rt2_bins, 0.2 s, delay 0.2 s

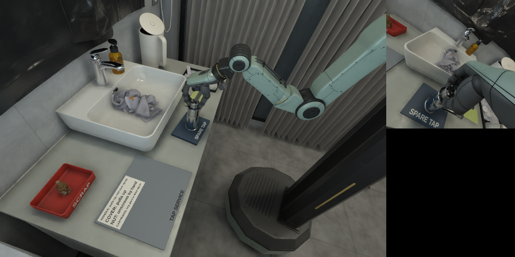R 582 222 165, 1 1 -100, 100 9 2, 29, tips 19 30 148, 31 77 150, 8 78 149, -13 52 68. Base. Camera 319 791 684, 27 -62 -74, -86 -50 10

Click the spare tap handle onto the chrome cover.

0 128 128 130 128 128 128 223 127 116 135 129 134 131 129 134 131 128 128 128 128 128 128
